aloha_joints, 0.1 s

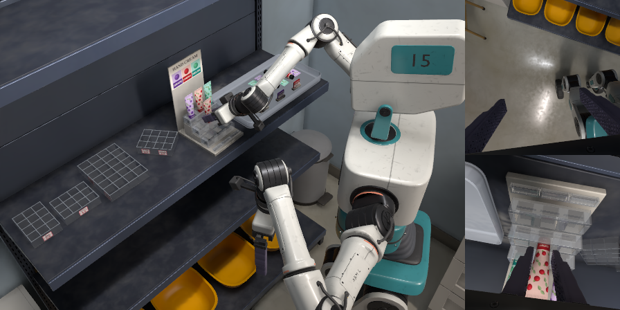R joints 129 12 -121 97 -104 77 -75, 603 -117 1088, 70 -32 -64, 39 92 -3, 31. L joints 139 79 -98 127 -56 115 -124, 269 331 1106, 0 0 -100, 0 -100 0, 128. Torso joints 342. Base. Camera 93 974 2079, 27 -66 -70, -94 -33 -4
[2.429, 1.370, -1.704, 2.213, -0.973, 2.013, -2.171, 1.00, 2.251, 0.209, -2.116, 1.689, -1.810, 1.351, -1.307, 0.24, 0.342, 0.000, 0.000, 0.000]

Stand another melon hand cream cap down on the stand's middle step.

[2.429, 1.371, -1.703, 2.213, -0.972, 2.014, -2.171, 1.00, 2.262, 0.208, -2.107, 1.711, -1.802, 1.365, -1.292, 0.24, 0.342, 0.000, 0.000, 0.000]
